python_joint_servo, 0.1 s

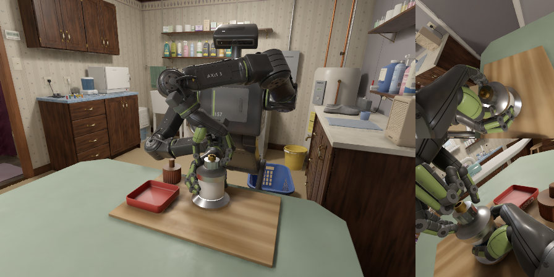R joints 48 9 -75 110 -20 -92 147, 509 75 52, 68 60 -42, 67 -75 1, 63, tips 16 9 124, 24 86 125, 7 87 125, -10 43 56, -22 41 51. L joints 112 -3 -119 57 114 -116 162, 509 76 129, 1 2 -100, 39 -92 -1, 51, tips 15 -13 124, 24 -80 125, 6 -80 125, -10 -40 66, -21 -39 60. Torso joints 316. Base. Camera 1017 256 355, -89 -34 -29, -36 93 2
right.servo_j([0.832, 0.165, -1.315, 1.911, -0.342, -1.609, 2.563])
right.gripper.move(0.063)
right.move_thumb(0.016, 0.009, 0.124)
right.move_index(0.024, 0.086, 0.125)
right.move_middle(0.007, 0.087, 0.125)
right.move_ring(-0.010, 0.043, 0.056)
right.move_little(-0.022, 0.041, 0.051)
left.servo_j([1.961, -0.056, -2.075, 0.986, 1.986, -2.019, 2.827])
left.gripper.move(0.051)
left.move_thumb(0.015, -0.013, 0.124)
left.move_index(0.024, -0.080, 0.125)
left.move_middle(0.006, -0.080, 0.125)
left.move_ring(-0.010, -0.040, 0.066)
left.move_little(-0.021, -0.039, 0.060)
torso.move(0.316)
base.move(0.000, 0.000, 0.000)

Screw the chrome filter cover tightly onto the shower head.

right.servo_j([0.830, 0.166, -1.315, 1.911, -0.340, -1.608, 2.567])
right.gripper.move(0.048)
right.move_thumb(0.021, 0.066, 0.102)
right.move_index(0.021, 0.054, 0.118)
right.move_middle(0.006, 0.056, 0.118)
left.servo_j([1.961, -0.055, -2.075, 0.987, 1.985, -2.017, 2.824])
left.gripper.move(0.045)
left.move_thumb(0.015, -0.018, 0.124)
left.move_index(0.024, -0.075, 0.125)
left.move_middle(0.006, -0.075, 0.125)
left.move_ring(-0.010, -0.039, 0.066)
